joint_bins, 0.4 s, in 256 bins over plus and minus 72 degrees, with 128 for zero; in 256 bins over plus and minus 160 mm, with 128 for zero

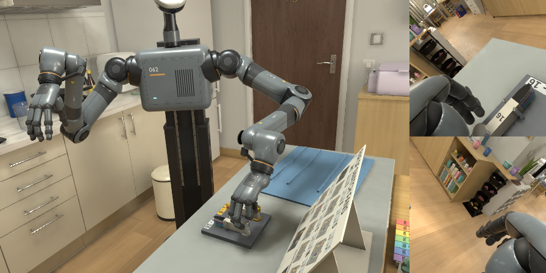R joints 19 38 9 138 41 -115 29, 480 -301 325, 0 1 -100, 100 0 0, 96, tips 17 -13 122, 29 106 123, 6 107 125, -18 107 121. L joints 21 61 -35 106 63 -49 -3, 577 254 67, 1 0 -100, -78 62 -1, 40, tips 17 -19 124, 26 -75 125, 6 -75 125, -13 -40 66. Torso joints 706. Base. Camera 1338 241 596, -93 -10 -34, -8 99 -7

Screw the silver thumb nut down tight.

128 128 128 128 128 128 128 255 128 128 128 128 128 128 128 128 128 128 128 128 120 122 130 135 91 122 174 106 128 128 128 128 128 128 128 128 128 128 128 128 128 128 128 128
